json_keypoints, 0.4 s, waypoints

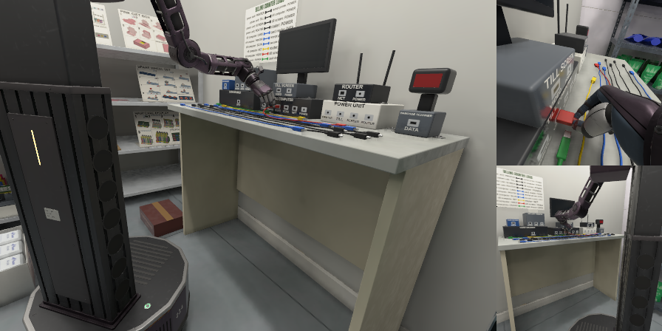R 433 -474 888, 34 -39 -86, -75 -66 0, 0, tips 10 35 103, 13 49 106, 6 38 53, -9 35 48, -18 35 43. Base. Camera -562 -605 939, 93 20 -31, 23 -97 6
{"arm": {"points": [392.3, -426.8, 990.9, 440.5, -467.2, 888.3, 425.5, -480.4, 888.3], "thumb": [10.1, 34.6, 103.1], "index": [13.1, 49.3, 105.8], "middle": [5.5, 38.0, 53.4], "ring": [-8.8, 35.4, 47.7], "little": [-18.3, 34.9, 43.4]}, "base": [0.0, 0.0, 0.000]}

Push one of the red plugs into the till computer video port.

{"arm": {"points": [384.5, -427.9, 997.4, 438.7, -463.6, 895.6, 419.7, -482.7, 895.7], "thumb": [13.0, 22.9, 104.2], "index": [13.0, 55.5, 105.0], "middle": [5.5, 36.1, 58.7], "ring": [-8.3, 33.5, 52.6], "little": [-17.9, 33.5, 48.2]}, "base": [-0.1, -0.1, 0.000]}
